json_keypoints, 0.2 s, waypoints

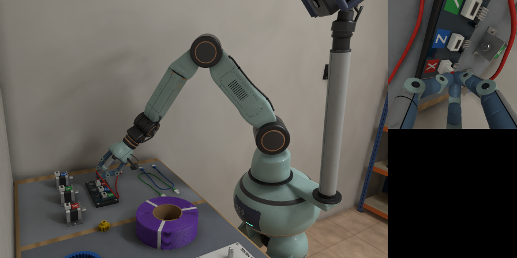R 497 -293 56, 65 -12 -75, 74 -12 67, 0, tips 0 -6 146, 6 4 148, -4 7 147. Base. Camera 727 717 552, -50 -82 -29, -86 51 6
{"arm": {"points": [418.4, -278.5, 145.1, 489.7, -291.9, 48.9, 504.4, -294.3, 62.2], "thumb": [0.0, -6.1, 145.5], "index": [6.1, 4.3, 148.1], "middle": [-4.5, 7.0, 147.4]}, "base": [0.0, 0.0, 0.000]}

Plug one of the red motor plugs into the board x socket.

{"arm": {"points": [420.2, -278.3, 138.7, 490.4, -291.1, 41.6, 505.3, -293.5, 54.8], "thumb": [0.0, -2.4, 143.7], "index": [-4.4, -2.2, 142.0], "middle": [4.1, -2.3, 141.6]}, "base": [-0.1, 0.0, 0.000]}
